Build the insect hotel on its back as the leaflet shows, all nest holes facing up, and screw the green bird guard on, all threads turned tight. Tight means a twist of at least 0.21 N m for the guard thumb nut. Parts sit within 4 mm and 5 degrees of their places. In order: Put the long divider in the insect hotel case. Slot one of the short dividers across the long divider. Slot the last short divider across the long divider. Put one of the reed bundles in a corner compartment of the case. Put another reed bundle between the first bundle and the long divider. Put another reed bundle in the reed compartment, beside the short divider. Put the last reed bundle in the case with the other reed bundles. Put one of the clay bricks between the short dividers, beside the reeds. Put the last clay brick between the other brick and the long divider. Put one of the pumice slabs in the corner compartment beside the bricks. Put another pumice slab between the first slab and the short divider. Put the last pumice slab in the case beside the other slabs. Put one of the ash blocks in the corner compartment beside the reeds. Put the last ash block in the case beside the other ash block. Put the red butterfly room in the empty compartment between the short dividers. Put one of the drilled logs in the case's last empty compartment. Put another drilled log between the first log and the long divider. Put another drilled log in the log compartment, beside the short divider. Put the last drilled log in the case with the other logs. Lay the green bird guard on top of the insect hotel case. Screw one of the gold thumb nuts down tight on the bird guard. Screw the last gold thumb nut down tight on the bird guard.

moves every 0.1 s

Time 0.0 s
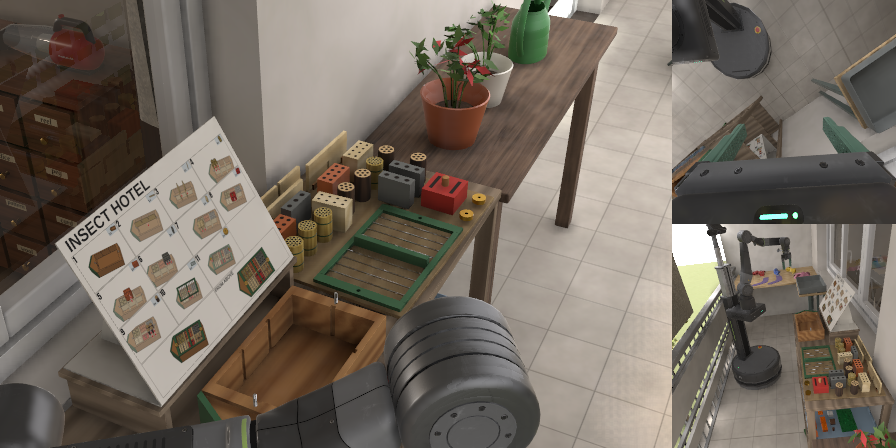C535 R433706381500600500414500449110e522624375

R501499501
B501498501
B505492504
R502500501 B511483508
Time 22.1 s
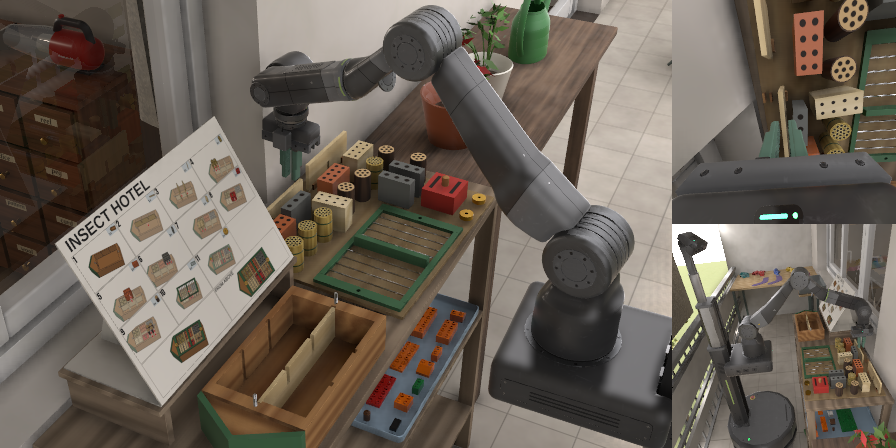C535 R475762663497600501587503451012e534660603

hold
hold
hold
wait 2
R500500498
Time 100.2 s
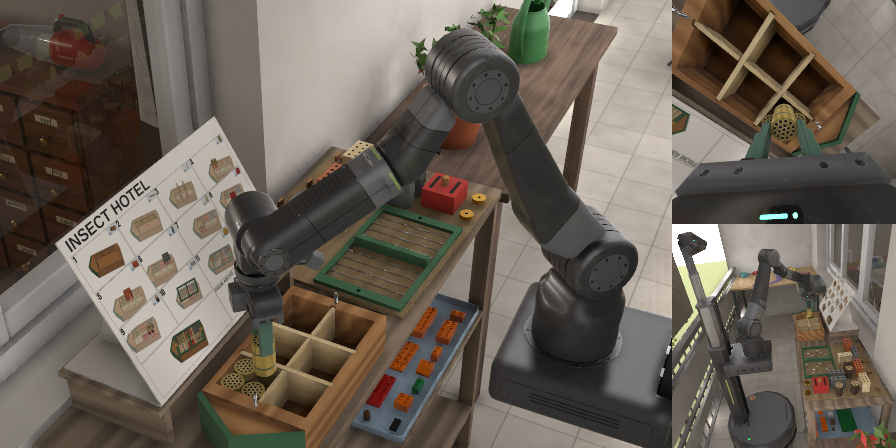C535 R470753526500600500531500405036e545641535

R502499503
hold
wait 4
R501501500500499500506
R500504500
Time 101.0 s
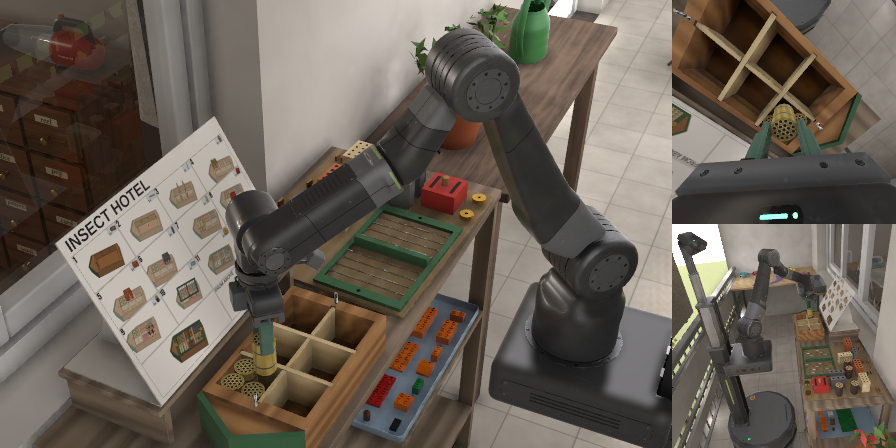C535 R470753526500600500531500405036e545641535

R500506500
R501507501
R502508501
R502509501
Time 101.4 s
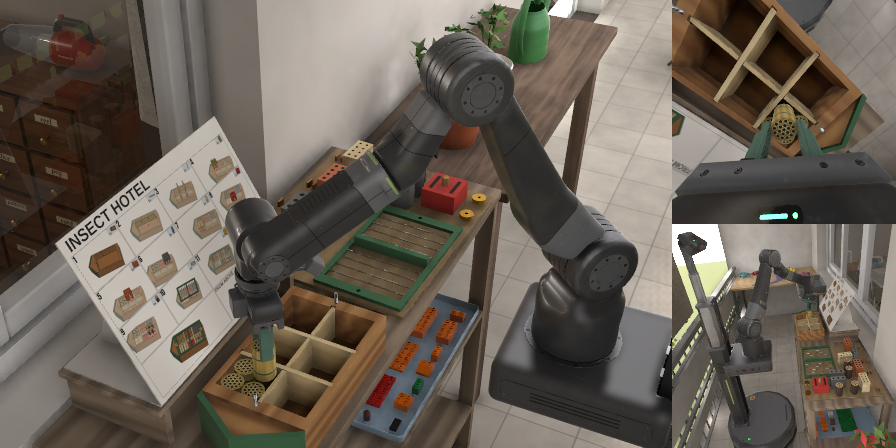C535 R470757526500600500532500405036e543642535

R501515500
R501520500
R501521500
R501519501
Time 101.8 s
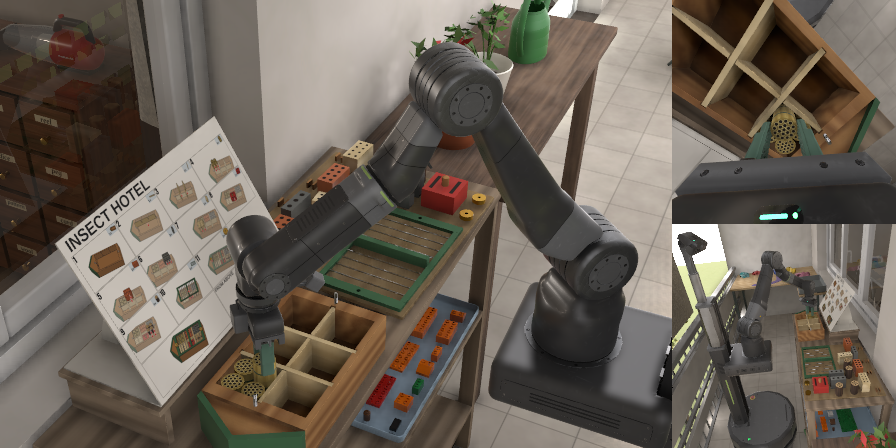C535 R470765526500600500531500405036e539645533

R501513501
R501507501
hold
hold
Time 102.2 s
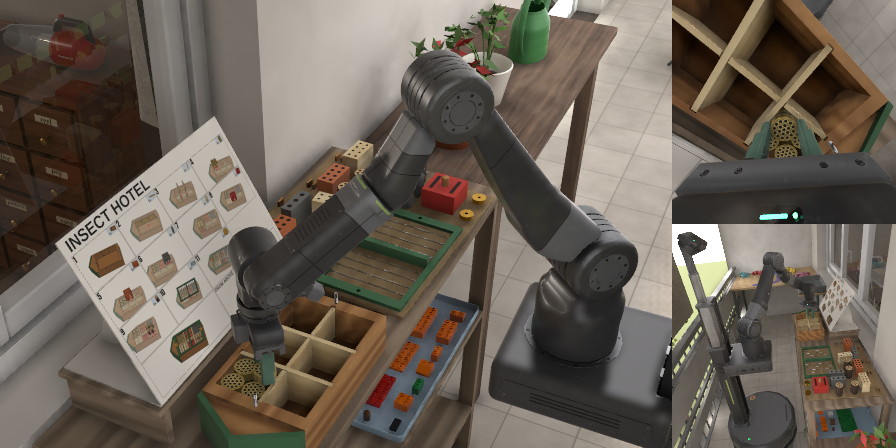C535 R470769526500600500531500405036e537647533

R502500500500500500511
hold
hold
hold
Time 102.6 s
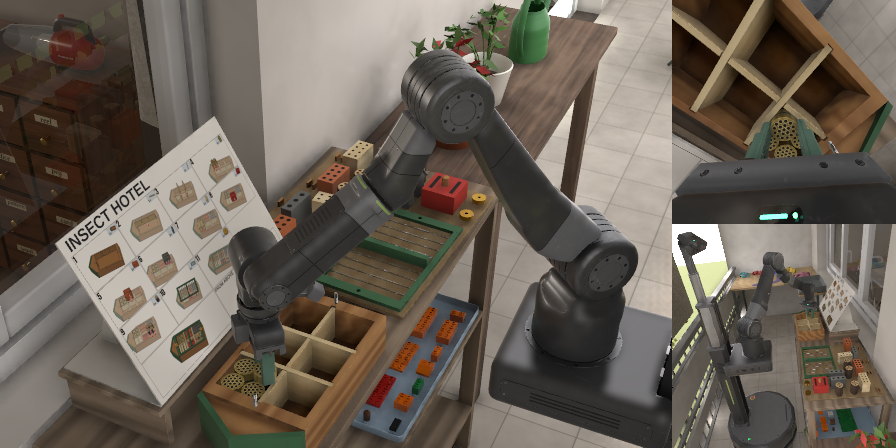C535 R470769526500600500531500405036e537647533

hold
hold
hold
hold
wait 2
